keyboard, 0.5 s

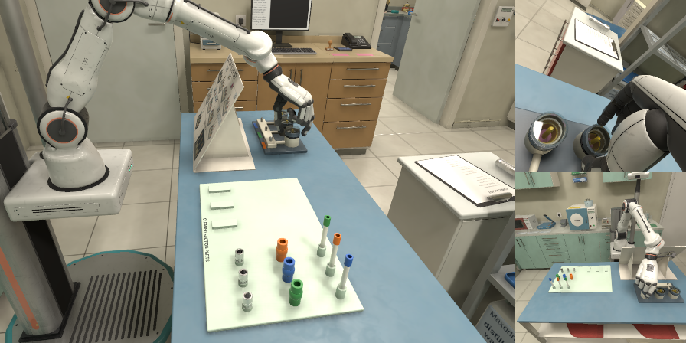R 139 470 1063, -1 100 -2, 98 1 -18, 36, tips 21 27 176, 22 107 178, 9 62 105, -14 57 94, -30 55 85. Base. Camera 541, 2 52 86, 100 -4 0

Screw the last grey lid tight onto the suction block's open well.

> f1 s1 q25 j1
